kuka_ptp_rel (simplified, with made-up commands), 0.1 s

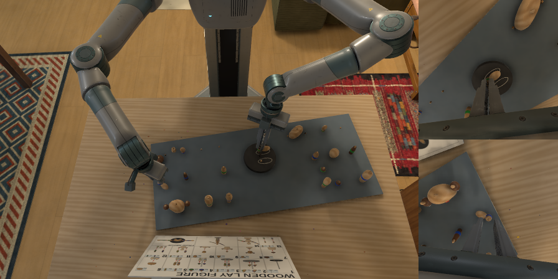R joints 87 30 -96 66 -84 86 -120, 726 -248 63, -10 4 -99, -42 -91 1, 26. L joints 101 33 -116 115 -104 61 -118, 594 121 69, 24 -11 -97, 40 92 0, 4. Torso joints 760. Base. Camera 1128 7 1089, -48 -6 -88, -3 100 -6

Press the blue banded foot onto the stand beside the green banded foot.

L: GRIP(0.2)
